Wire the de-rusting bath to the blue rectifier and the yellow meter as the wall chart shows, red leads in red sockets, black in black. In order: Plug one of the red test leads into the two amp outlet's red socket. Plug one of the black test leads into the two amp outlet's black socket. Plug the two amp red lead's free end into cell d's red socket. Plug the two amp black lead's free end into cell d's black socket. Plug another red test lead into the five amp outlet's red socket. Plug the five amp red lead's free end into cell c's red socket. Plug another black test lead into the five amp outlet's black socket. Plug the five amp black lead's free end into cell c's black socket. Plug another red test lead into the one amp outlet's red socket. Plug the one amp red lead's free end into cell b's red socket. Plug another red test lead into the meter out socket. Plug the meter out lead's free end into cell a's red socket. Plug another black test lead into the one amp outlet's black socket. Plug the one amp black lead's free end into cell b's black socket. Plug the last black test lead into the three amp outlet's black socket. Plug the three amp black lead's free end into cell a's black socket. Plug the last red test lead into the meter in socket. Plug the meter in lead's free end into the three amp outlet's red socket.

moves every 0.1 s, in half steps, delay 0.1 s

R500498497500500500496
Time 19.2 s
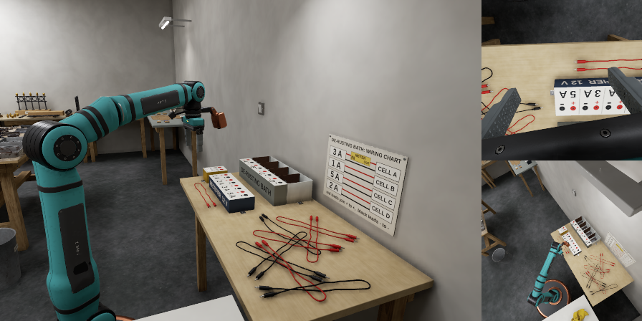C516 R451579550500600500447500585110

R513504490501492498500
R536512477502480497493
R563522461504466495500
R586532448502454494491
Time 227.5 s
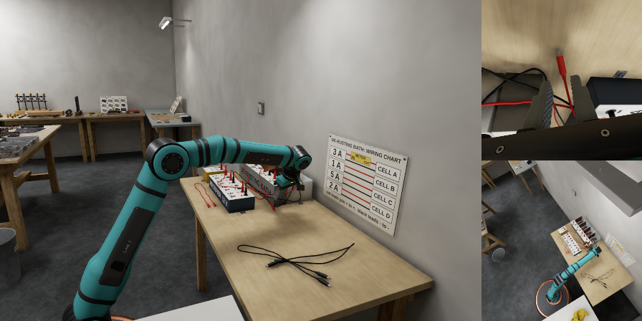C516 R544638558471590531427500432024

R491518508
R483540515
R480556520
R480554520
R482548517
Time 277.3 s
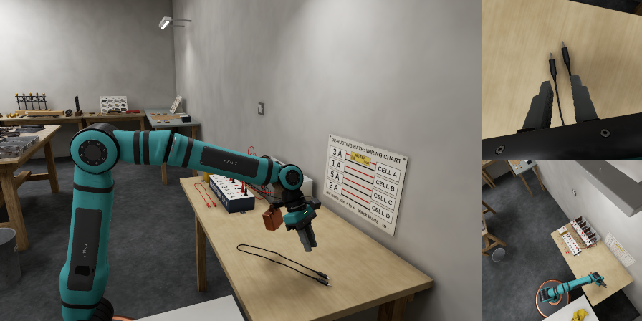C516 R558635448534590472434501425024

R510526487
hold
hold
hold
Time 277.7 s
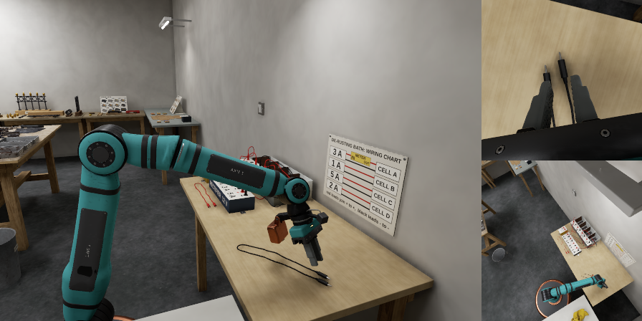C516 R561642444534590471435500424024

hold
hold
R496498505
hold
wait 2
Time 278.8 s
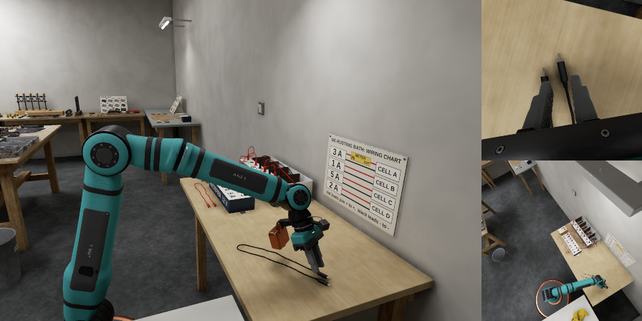C516 R562648442534590471435500424024

R513536487
R506522492
hold
hold
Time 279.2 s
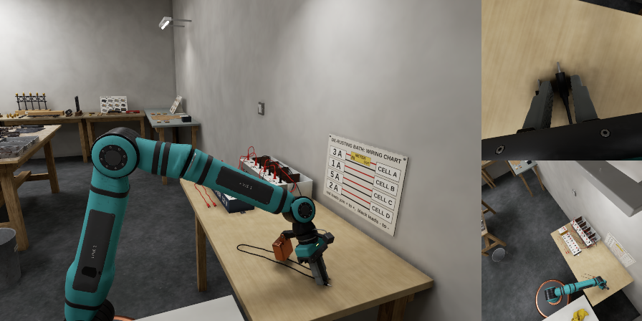C516 R565656440534590471435500424024

hold
R499498502498500499476
hold
hold
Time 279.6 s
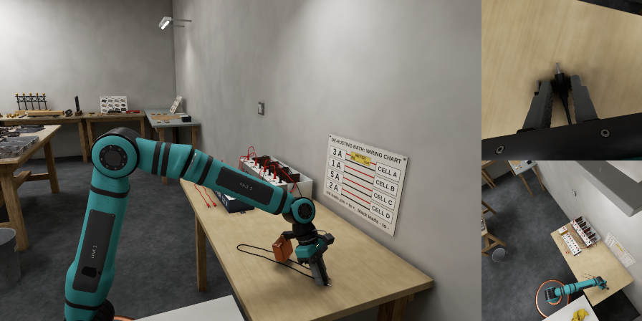C516 R565656439534590471435500424020

R497496500
hold
hold
R499470502
R499438504502502497500
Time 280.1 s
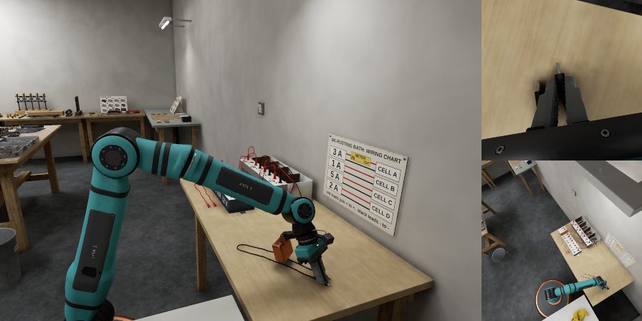C516 R565656439534589471435500424010

R499398512503510490500
R500372520508520481500
R501354534512534469500
R503344542516542459500
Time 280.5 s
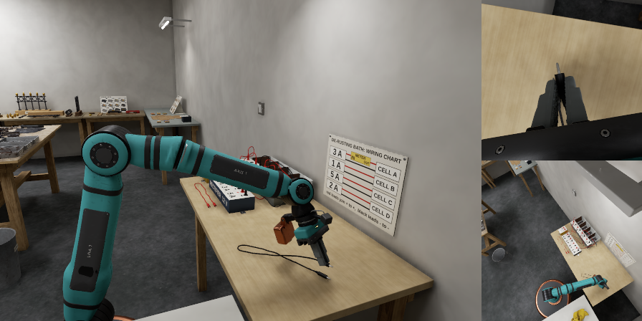C516 R566637442539587470429508430010

R503342548521546453500
R504342551525548451500
R499346560531548450500
R495352572534548450500
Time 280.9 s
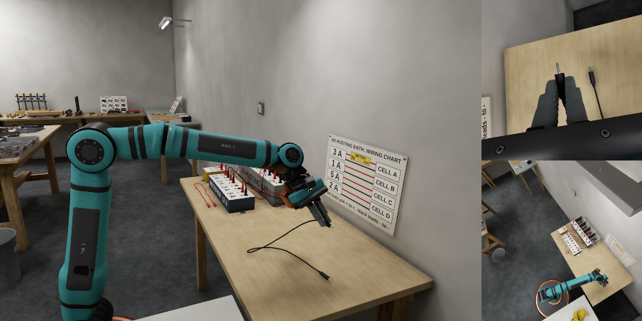C516 R566608451554578468418539458010

R484368592539546449500
R477386608544544450500
R466414628548540454500
R461438642549536460500
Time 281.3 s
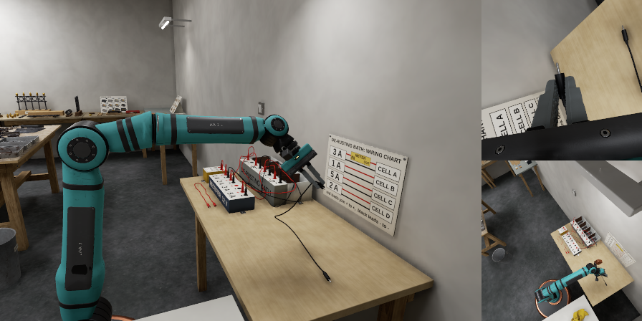C516 R564585469567567468428570496010

R453464648548532464500
R451482652546526470500
R448498652545522474500
R446510651543520477500
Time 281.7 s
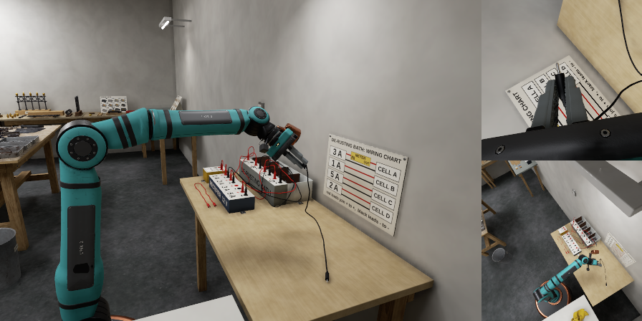C516 R556578497575560473448579532010

R446518651543518480500
R446522648543518480500
R446522648545516482500
R446522648545516482500
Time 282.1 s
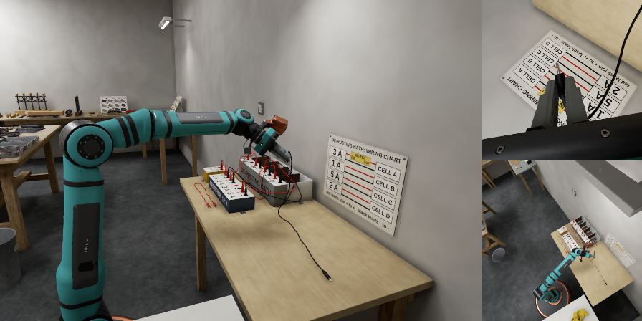C516 R546582525580556480465572559010

R445522650546516483500
R443524648546516483500
R437528643548514484500
R430536636549514485500
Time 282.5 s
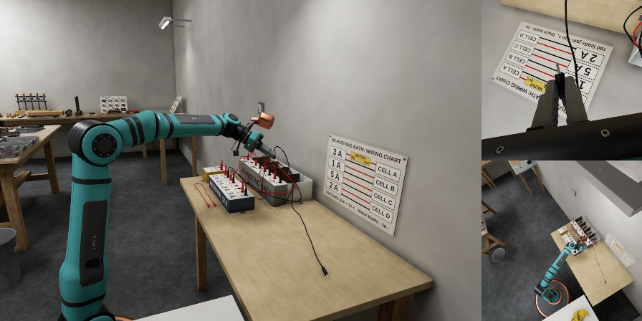C516 R535586553585551487480554581010

R419544624551514486500
R407554613549514490500
R397564597547512491500
R392572581543512493500
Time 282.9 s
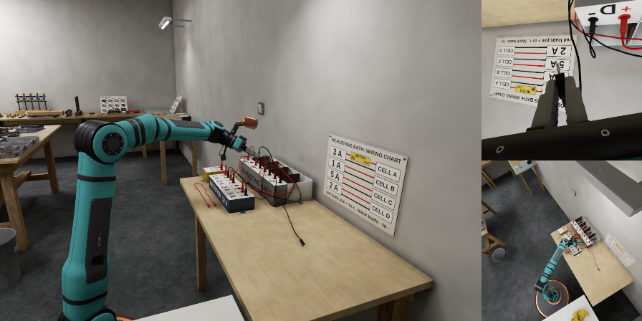C516 R520596577588547494492527596010

R400586564539510495500
R415596551531508496500
R441604533521504499500
R467602517513502500500
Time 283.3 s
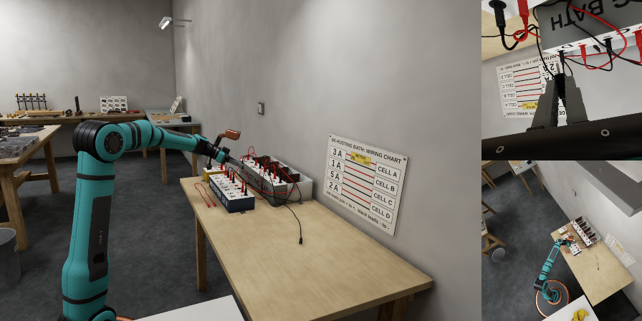C516 R501615590590543500498503600010

R488584503
R496560499
R500532497
R500514497
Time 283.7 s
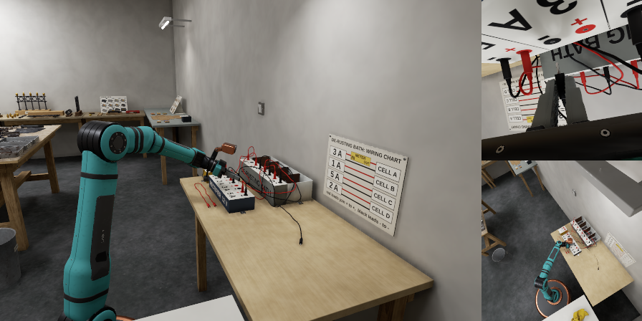C516 R499628591590544501499500600010

hold
hold
hold
hold
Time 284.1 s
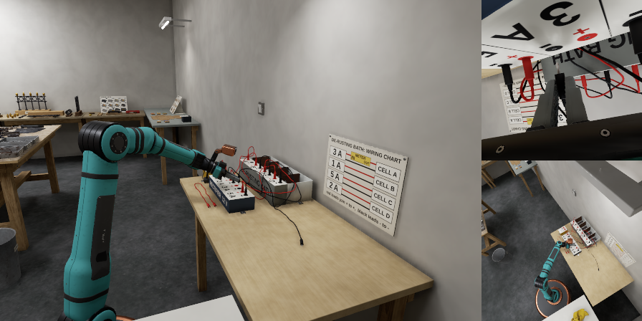C516 R499629591590544501499500600010

hold
R499496494
hold
hold
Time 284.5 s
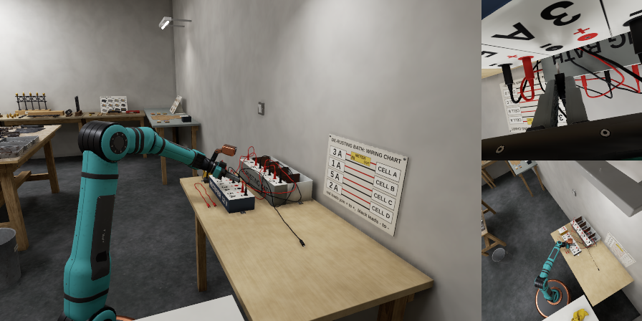C516 R499628590590544501499500600010

hold
R504504498
R508510499
R507516501
R503516500
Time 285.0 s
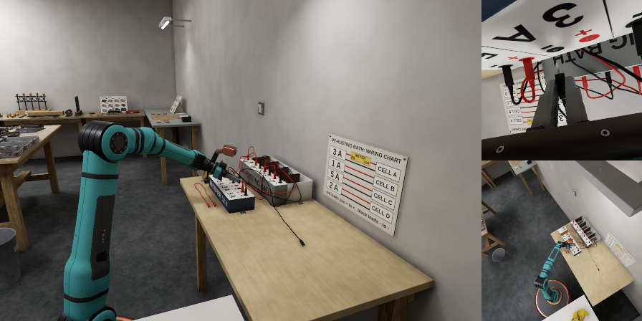C516 R500630591590544501499500600010

R500512497
R500510497
R500508497
R500506497
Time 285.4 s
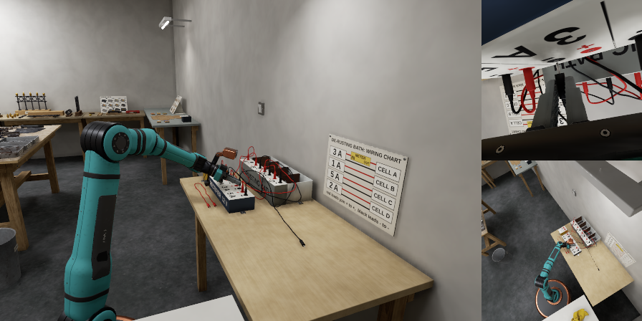C516 R500633591590544501499500600010

R500504497
R500504497500500503500
hold
hold
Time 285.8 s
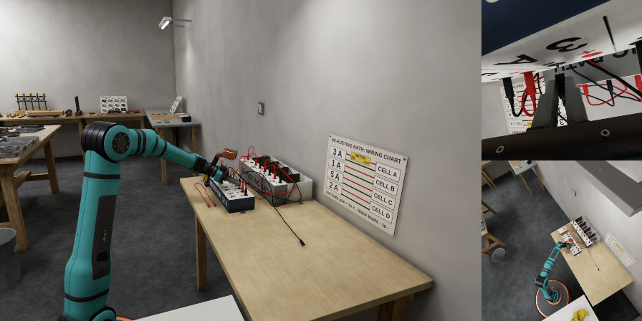C516 R500634591590544501499500600010

hold
R500504497
R500512497
R500520497
R500524497
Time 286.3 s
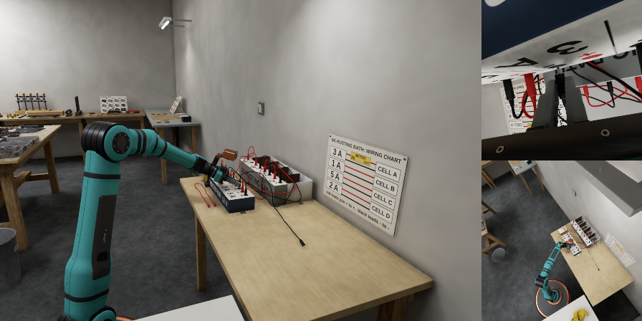C516 R500635591590544501499500600010

R500524497
R502522497
R502516497
R502514497
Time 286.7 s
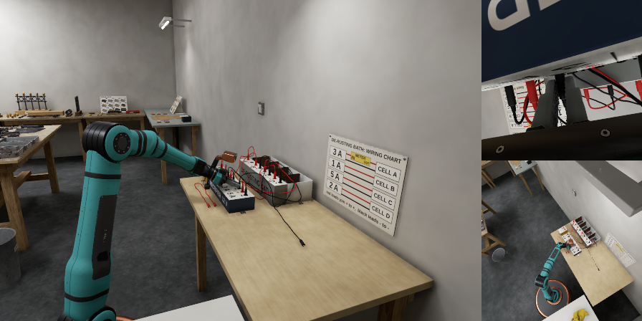C516 R500637591591542502498499600010

R502506497
R502498497
R502496497
R502494497
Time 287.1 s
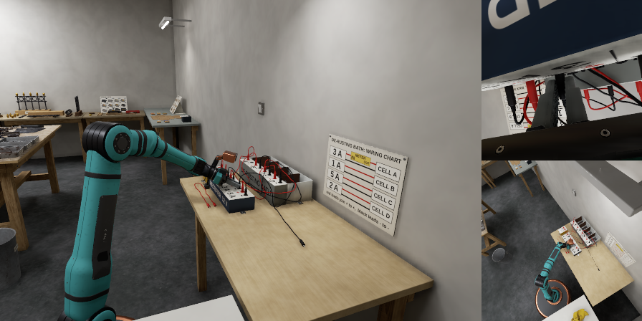C516 R500637591590544501499500600010

hold
hold
R502494497501500498514
R497496498
